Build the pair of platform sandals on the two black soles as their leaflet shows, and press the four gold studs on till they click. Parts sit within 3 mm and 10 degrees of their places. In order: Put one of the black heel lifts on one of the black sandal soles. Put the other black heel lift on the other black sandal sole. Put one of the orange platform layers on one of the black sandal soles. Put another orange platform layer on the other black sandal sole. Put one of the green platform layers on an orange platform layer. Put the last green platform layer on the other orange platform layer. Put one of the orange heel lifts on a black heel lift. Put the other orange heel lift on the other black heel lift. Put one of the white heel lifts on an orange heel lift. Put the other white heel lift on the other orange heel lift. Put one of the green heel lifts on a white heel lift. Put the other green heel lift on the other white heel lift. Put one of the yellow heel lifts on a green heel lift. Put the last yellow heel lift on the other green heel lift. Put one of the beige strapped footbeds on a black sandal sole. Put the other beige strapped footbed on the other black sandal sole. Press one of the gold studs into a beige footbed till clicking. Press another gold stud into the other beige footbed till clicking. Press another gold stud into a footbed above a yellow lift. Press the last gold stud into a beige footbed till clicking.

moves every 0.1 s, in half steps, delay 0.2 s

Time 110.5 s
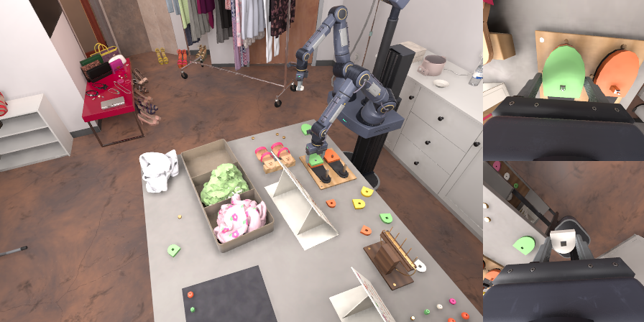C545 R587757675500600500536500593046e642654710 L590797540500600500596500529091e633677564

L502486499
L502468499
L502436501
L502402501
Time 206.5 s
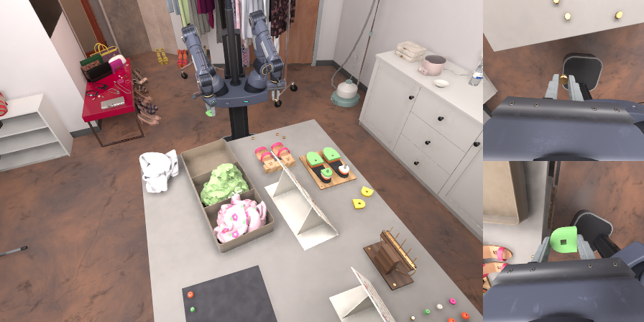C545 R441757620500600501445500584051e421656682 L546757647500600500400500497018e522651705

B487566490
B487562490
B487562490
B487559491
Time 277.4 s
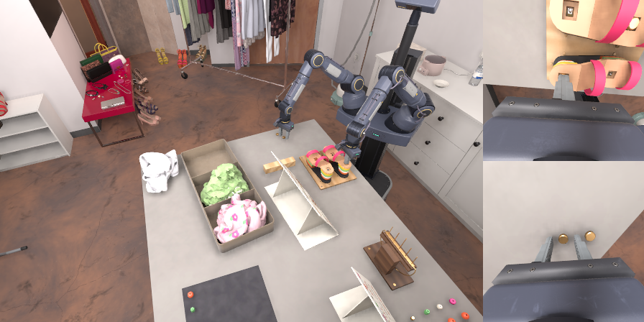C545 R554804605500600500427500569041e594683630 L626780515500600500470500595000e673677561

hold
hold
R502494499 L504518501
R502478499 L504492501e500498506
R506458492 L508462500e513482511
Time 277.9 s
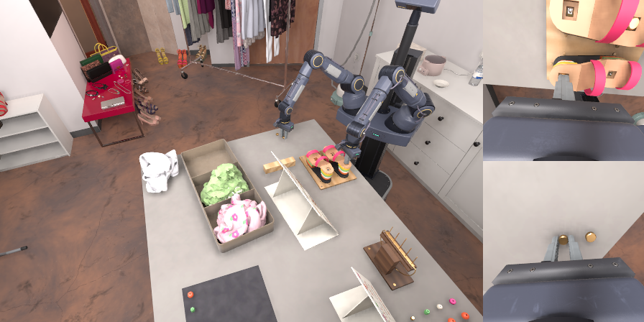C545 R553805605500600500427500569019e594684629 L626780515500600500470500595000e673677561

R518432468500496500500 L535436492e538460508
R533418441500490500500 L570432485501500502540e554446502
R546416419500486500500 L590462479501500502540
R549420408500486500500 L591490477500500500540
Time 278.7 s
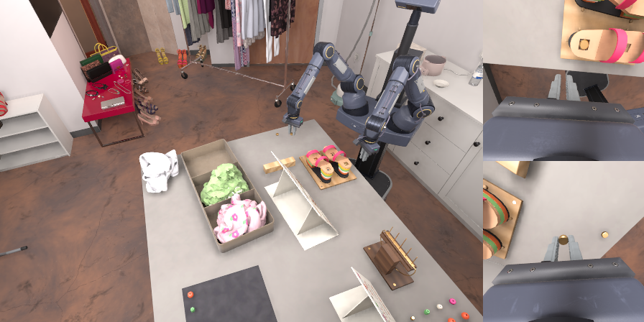C545 R564780583500600500420500560019e606671626 L646769510500600500470500595017e687665560

R556458389500482500500 L502500501500500500500
R559478384500482500500 L502500501
R560492386500482500500
R561498383498482501500
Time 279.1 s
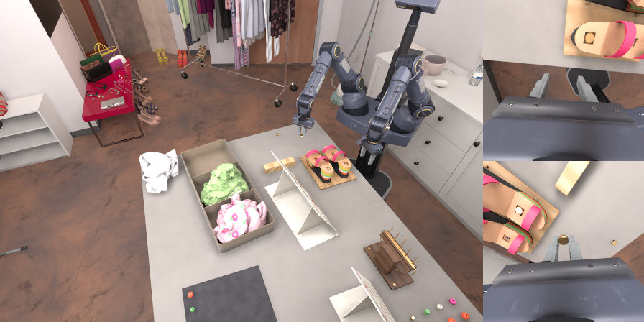C545 R574767561500600500413500550019e612669617 L648769510500600500470500595055e688664560

R561500382498480499500
R559500384500480500500
R559500384500482500500
R559504384498482501500
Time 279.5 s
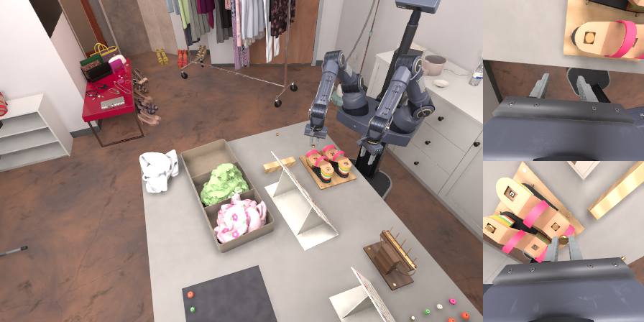C545 R585766539500600500408500539019e614675602 L648769510500600500470500595055e688664560

R550520403498484501500
R537536430498488501500
R521540463
R507532490
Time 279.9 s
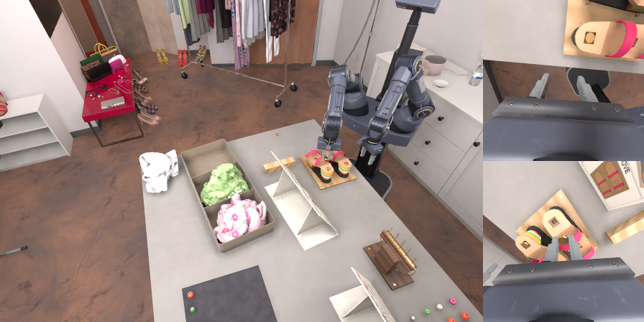C545 R598768512500600501403500525019e620687584 L649769510500600500470500595055e688664560

R501520502
hold
hold
hold
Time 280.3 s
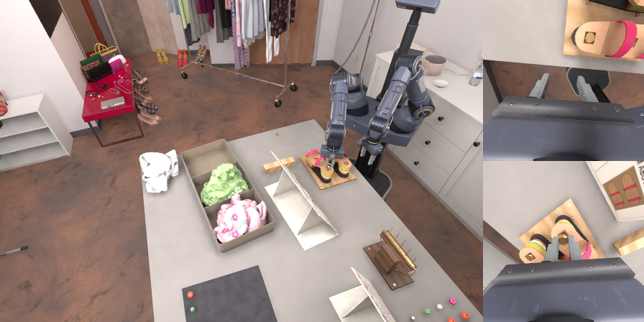C545 R600775507500600500403500522019e621692579 L649769510500600500470500595055e688664560

hold
hold
R501498502 L501498502
hold
hold
L501500502
R501498502
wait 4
R504510505
R504518507
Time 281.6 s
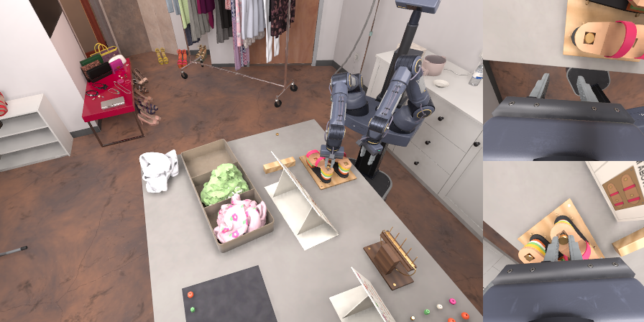C545 R600775507500600500403500523019e620692579 L648769510500600500470500595055e688664560

R504520505
R503516503
R503512503
R501508502501500502510
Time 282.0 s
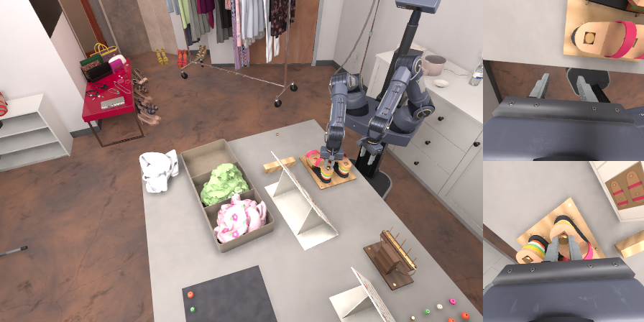C545 R600778508500600500403500523019e620693579 L648769510500600500470500595055e688664560

R501504502501500502508
hold
hold
hold
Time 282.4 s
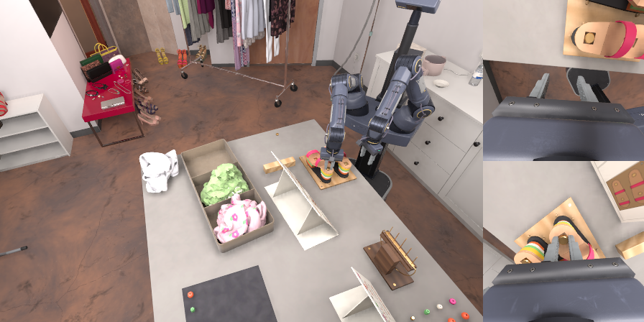C545 R601780508500600500403500523021e620694579 L648769510500600500470500595055e688664560

hold
hold
R501494502
R500488500
R500484500
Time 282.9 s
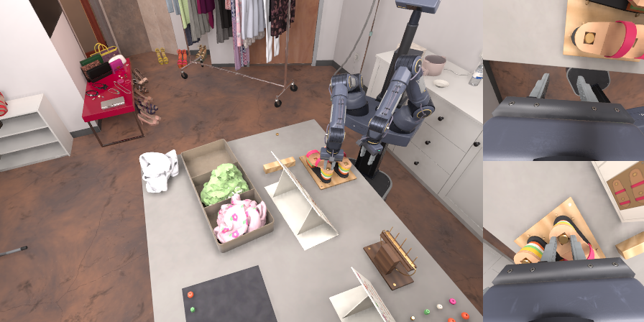C545 R601781508500600500403500523027e620694579 L648769510500600500470500595055e688664560

R502486501
hold
R502496501
R501498502500500500473
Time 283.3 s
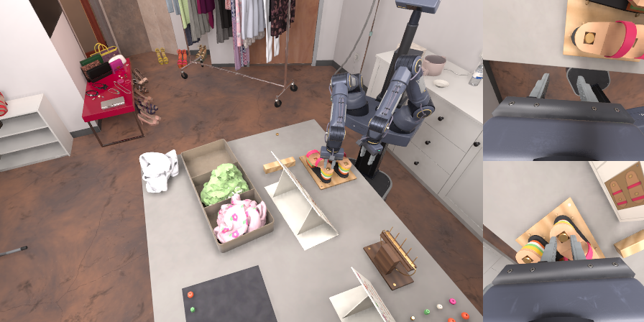C545 R600778508500600500403500523027e620693579 L648769510500600500470500595055e688664560

hold
hold
hold
hold
hold
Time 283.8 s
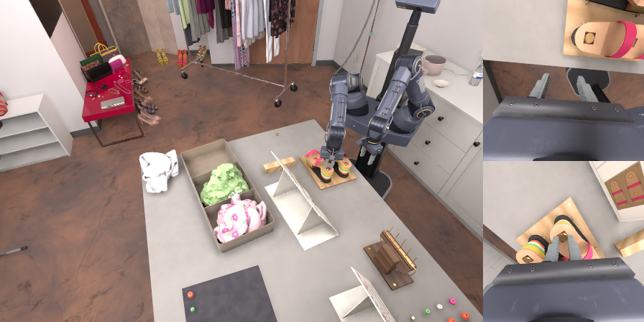C545 R600778508500600500403500522010e620693579 L648769510500600500470500595055e688664560

hold
R501504502
R502510501
R502516501
R501516502
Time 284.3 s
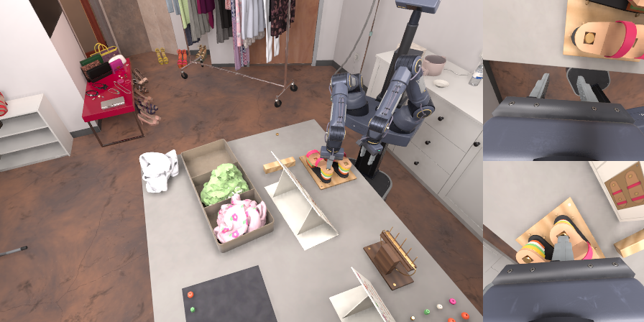C545 R600778508500600500403500523000e620693579 L648769510500600500470500595055e688664560

R501520502
R501524502
R501524502
hold
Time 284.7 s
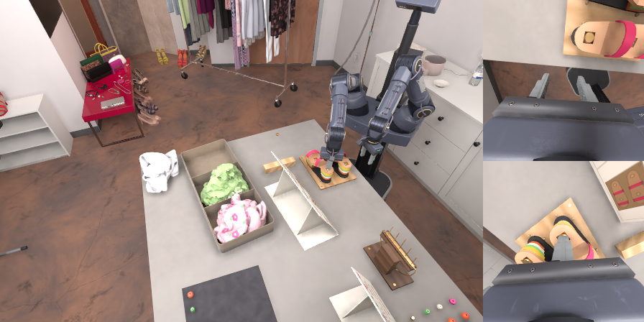C545 R601780508499600500403500523000e620694579 L648769510500600500470500595055e688664560

hold
R501494504
R500464506
R485436527500508500500
R471428554498516501540
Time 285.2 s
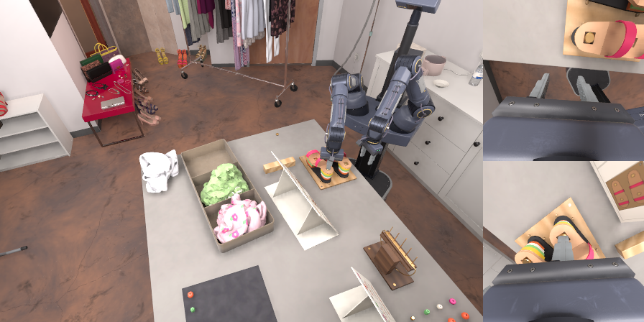C545 R601780508500600500403500522000e620694579 L648769510500600500470500595055e688665560

R452452582500522500540
R440480600500528500540
R432494608500532500538
R432498608500532500500
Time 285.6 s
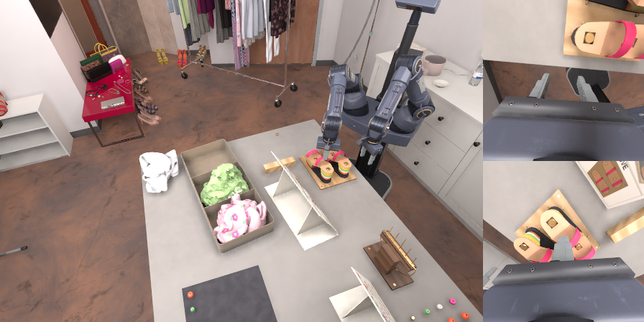C545 R595768518500600500405500532004e618683588 L648769510500600500470500595055e688664560

R434498607502530499500
R434498606502530499500e473480566
R436498605500530500500e476484563
R433500610500532500500
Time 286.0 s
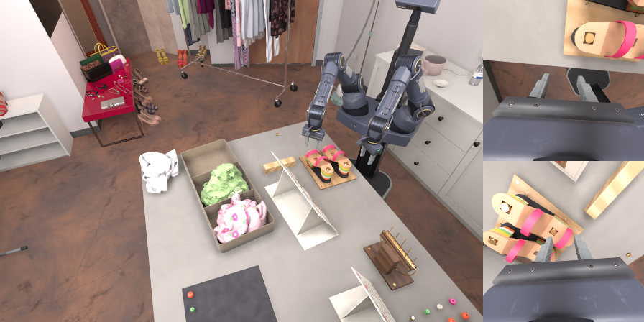C545 R580767541500600500415500553042e613675603 L648769510500600500470500595055e688664560

R438506604500530500500
R434516606500532500500
R435532603502530499500
R440542598502528499500
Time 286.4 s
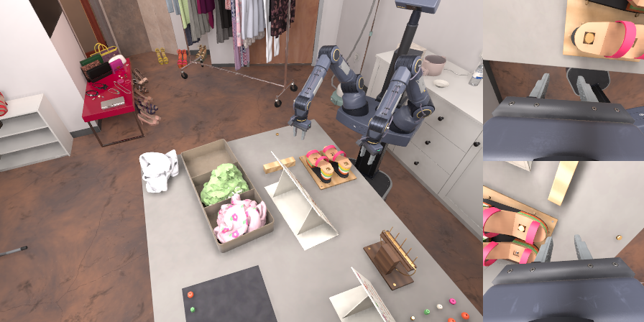C545 R566768563500600500429500570042e609671617 L648769510500600500470500595055e688664560

R442548597500528500500
R440550598500530500500
R442550597500528500500
R443550595501528502500
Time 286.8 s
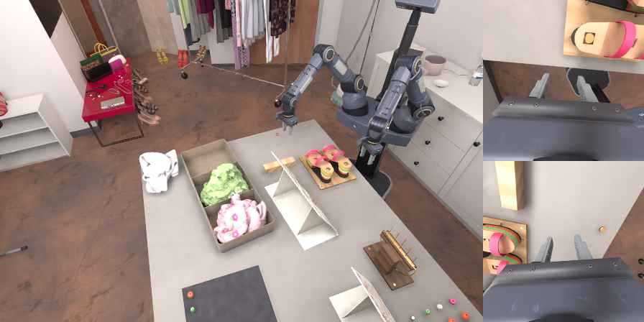C545 R554775581501600500444500583042e604673624 L648769510500600500470500595055e688664560

R447546587501526502500
R457536570500520500500
R470524550500514500500
R482514532501510502500
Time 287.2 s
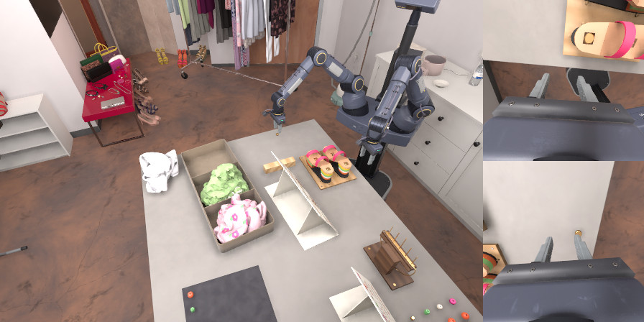C545 R541787604501600500464500593042e597680629 L648769510500600500470500595055e688664560

R494506514
hold
hold
hold
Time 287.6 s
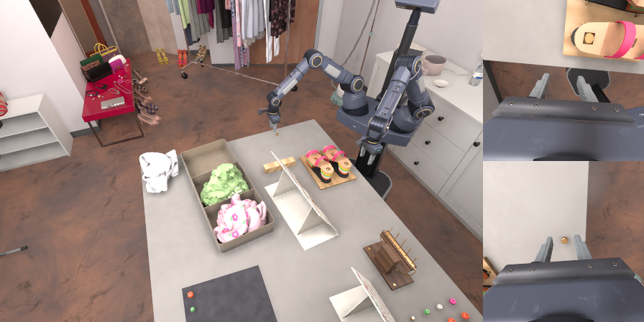C545 R536791611501600500471500596042e594683632 L648769510500600500470500595055e688664560

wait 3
R504496499
hold
hold
R504498499
hold
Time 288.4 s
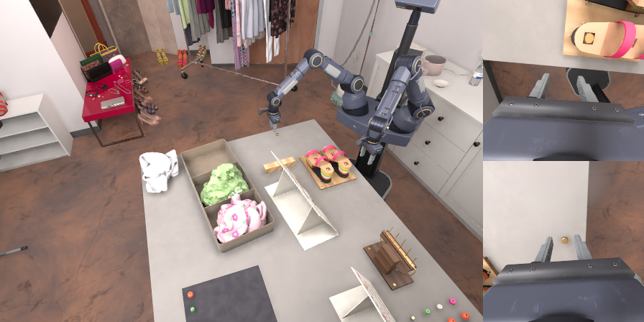C545 R536791611500600500471500596042e594683631 L648769510500600500470500595055e688664560

R504500501
R516512506
R530530510
R537546513
R535554513
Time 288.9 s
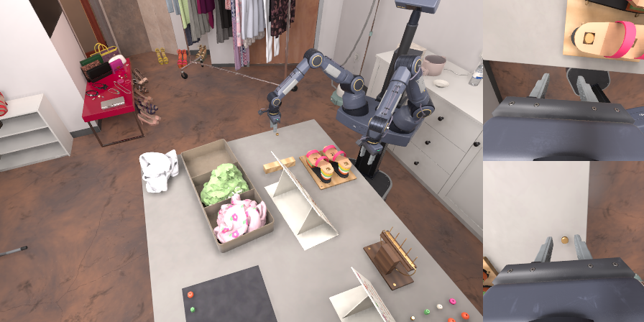C545 R537792611500600500471500596042e594683631 L648769510500600500470500595055e688664560

R523546508
R511532503498500501460
R504514499498500501460
R502502501500500500460
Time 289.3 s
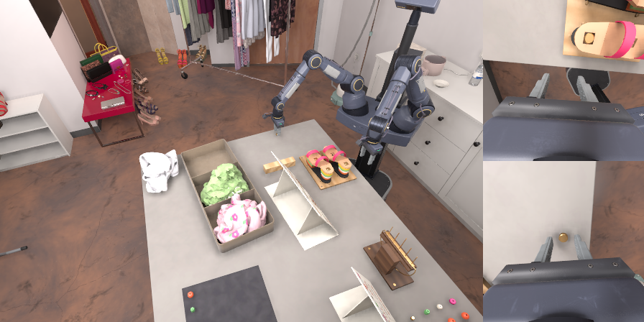C545 R543802614500600500471500596042e592685631 L648769510500600500470500595055e688664560

hold
R502498499501500502467
hold
R502494499500500500500 L504498501
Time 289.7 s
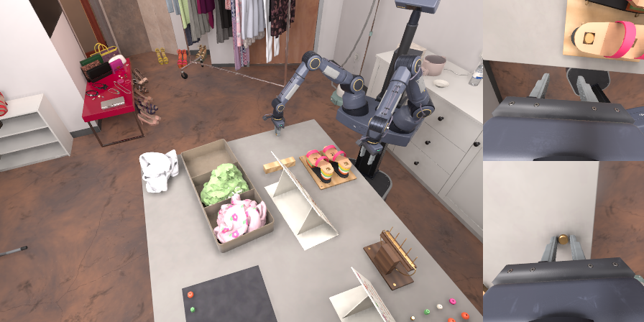C545 R543805614500600500471500596026e592686631 L648769510500600500470500595055e688664560

R504478499 L519498501
R509458493500504500500 L540498501
R534438472500514500500 L573498502
R560430448500524500500 L600498501e552470500
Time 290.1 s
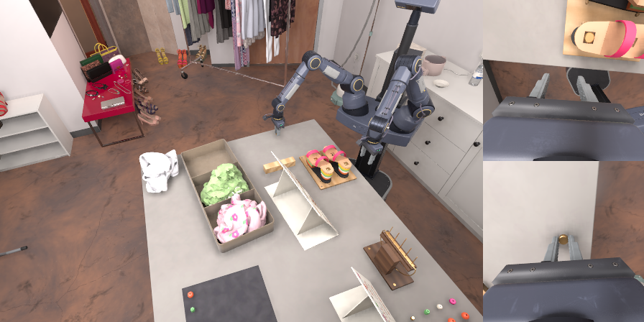C545 R543803613500600500471500596019e592685631 L649769510500600500470500595055e689664560

R580430430500532500500 L602500503
R587436424500536500500 L588500503
R590438421500538500500 L563500503
R590440421499538498500 L540498501
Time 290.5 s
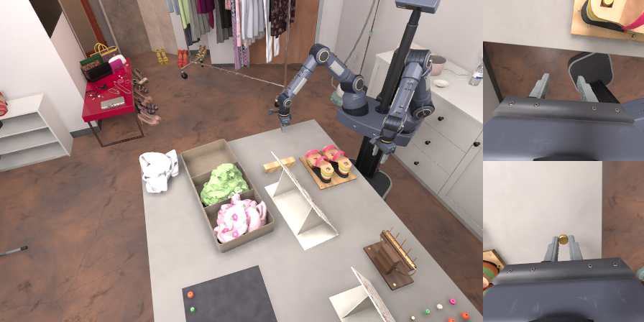C545 R554790604500600500487500599019e602674628 L667769510500600500470500595055e699658560

R588440422499538498500 L519498501
R588442422500538500500
R592444419500540500500 L502500501
R595450417499540498500
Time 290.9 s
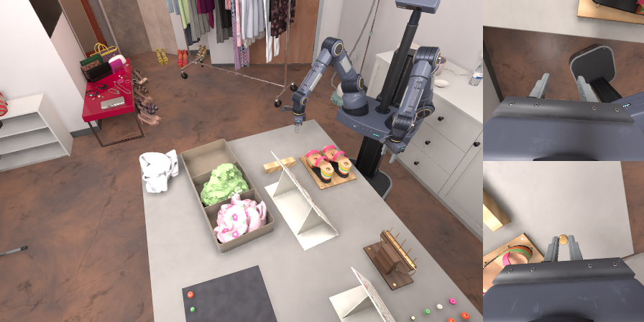C545 R572777587500600500515500599019e617664623 L676769511500600500470500595055e705656559

R597464415499542498500
R595482416500542500500
R600492412500542500500
R600500412500542500500
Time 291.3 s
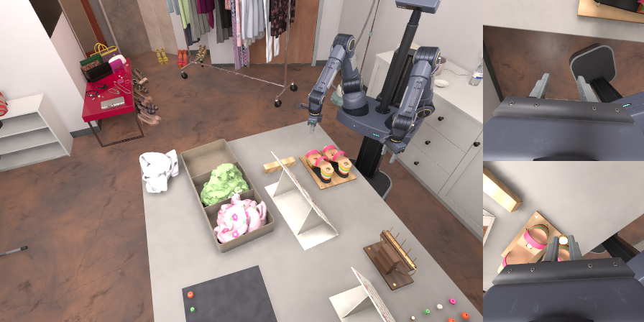C545 R591767569500600500542500591019e629659617 L676769511500600500470500595055e705656559

R593520418500540500500
R576542431498534499500
R547570460498520499500
R519584486
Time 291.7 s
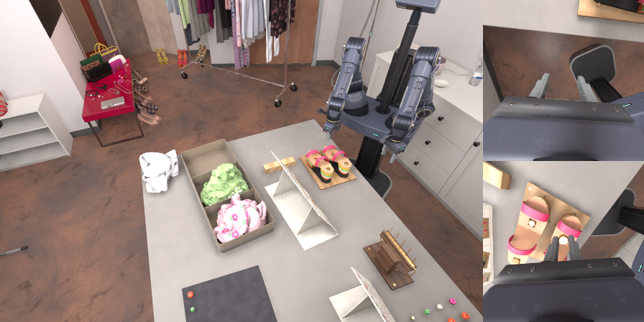C545 R612768551499600501567500574019e640660605 L676769510500600500470500595055e705656559

R501570502
R499544502
R501520504
hold
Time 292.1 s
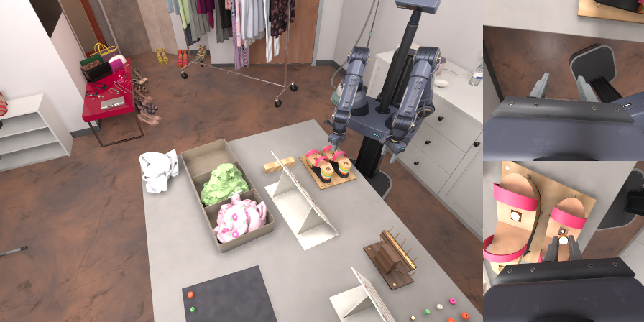C545 R618783545500600500574500568019e641667593 L676769510500600500470500595055e705656559

hold
hold
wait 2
R499500502
hold
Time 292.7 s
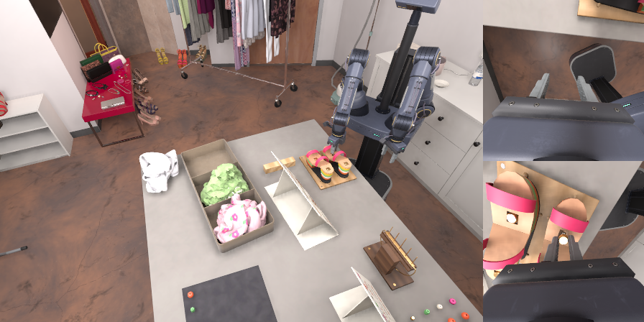C545 R618786545500600500574500568019e641668592 L676769510500600500470500595055e705656559

R499500502
hold
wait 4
R502508501
R502518501
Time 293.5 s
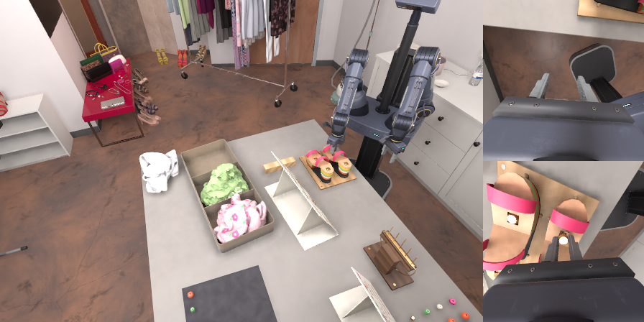C545 R617786545500600500574500568019e641668592 L676769510500600500470500595055e705656559

R502520501
R502516499500502500500
R502512501
R501508502501500502510
